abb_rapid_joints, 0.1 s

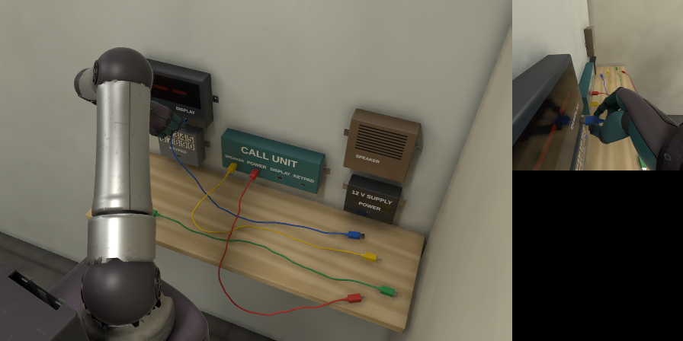R joints -37 57 25 68 111 -93 4, 562 318 221, 64 -9 -77, -9 -99 4, 5, tips 16 33 124, 15 62 126, 7 45 65, -10 42 57, -22 42 52. Torso joints 791. Base. Camera -195 -396 990, 63 39 -67, 53 -85 1
MoveAbsJ [-36.9,57.4,25.1,68.2,111.0,-92.9,4.2], vmax, fine, tool0;
g_MoveTo 5.5;
Set_thumb [16.0,32.7,124.0];
Set_index [15.4,61.5,125.6];
Set_middle [6.7,44.7,64.6];
Set_ring [-9.8,42.2,57.0];
Set_little [-22.0,41.6,52.0];
Set_torso [791.4];
Set_base [0.0,0.0,0.0];

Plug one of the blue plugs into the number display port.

MoveAbsJ [-37.0,58.2,24.9,66.7,110.8,-93.4,3.1], vmax, fine, tool0;
g_MoveTo 0.0;
Set_thumb [16.5,38.2,122.6];
Set_index [16.2,55.7,124.2];
Set_middle [6.7,44.8,64.8];
Set_ring [-9.9,42.1,56.9];
Set_little [-21.0,40.7,51.9];
